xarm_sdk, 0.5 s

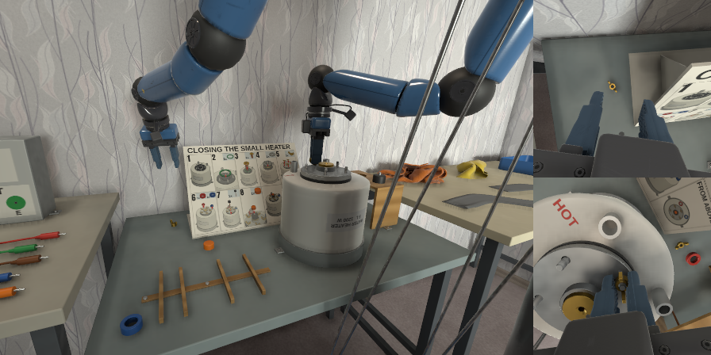R 449 -8 250, 0 0 -100, 93 -37 0, 15. L 651 402 221, 32 -15 -94, -26 -96 6, 42. Base. Camera -169 406 394, 89 -37 -27, -38 -93 2
right.set_servo_cartesian([448.6, -7.7, 250.2, 179.8, 0.0, 68.2])
right.set_gripper_position(131)
left.set_servo_cartesian([651.2, 402.1, 220.6, 176.1, -20.2, -13.5])
left.set_gripper_position(384)
base.move(0.0, 0.0, 0.0)

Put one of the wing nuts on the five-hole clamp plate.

right.set_servo_cartesian([448.8, -7.6, 249.8, 179.9, 0.1, 68.2])
right.set_gripper_position(231)
left.set_servo_cartesian([651.4, 402.2, 220.6, 176.1, -20.1, -13.5])
base.move(-0.2, 0.2, 0.0)
